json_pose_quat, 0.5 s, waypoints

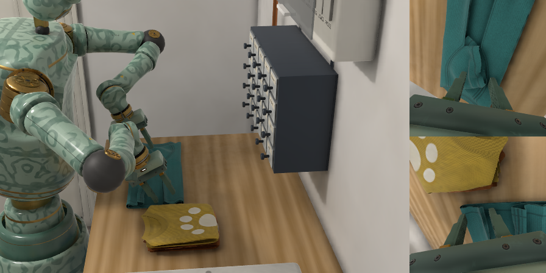R 422 -184 786, 47 -1 -88, -89 0 -47, 45. L 358 82 794, 41 0 -91, -91 0 -41, 45. Base. Camera 456 -1480 1631, 6 89 -46, 100 -7 -1
{"right": {"position": [0.422, -0.184, 0.786], "rotation": [0.166, -0.686, 0.687, -0.173], "gripper": 0.045}, "left": {"position": [0.358, 0.082, 0.794], "rotation": [0.151, -0.690, 0.692, -0.149], "gripper": 0.045}, "base": [0.000, 0.000, 0.000]}

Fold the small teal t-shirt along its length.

{"right": {"position": [0.419, -0.184, 0.788], "rotation": [0.166, -0.686, 0.688, -0.171]}, "left": {"position": [0.355, 0.081, 0.797], "rotation": [0.150, -0.690, 0.693, -0.148]}}
